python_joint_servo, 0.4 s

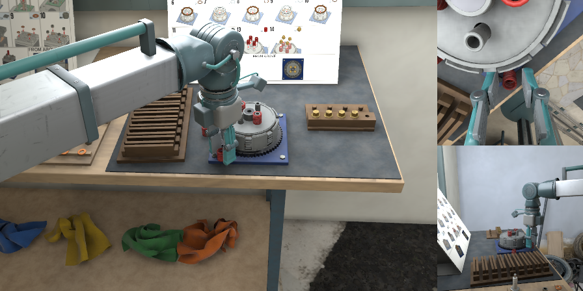R joints 40 85 123 124 0 -84 5, 587 -455 32, 0 0 -100, -71 -70 0, 31. Torso joints 640. Base. Camera -12 -528 581, 74 10 -66, 9 -99 -5
arm.servo_j([0.703, 1.475, 0.123, 0.124, 0.001, -1.473, 0.090])
arm.gripper.move(0.031)
torso.move(0.640)
base.move(0.000, 0.000, 0.000)

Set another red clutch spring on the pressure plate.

arm.gripper.move(0.015)
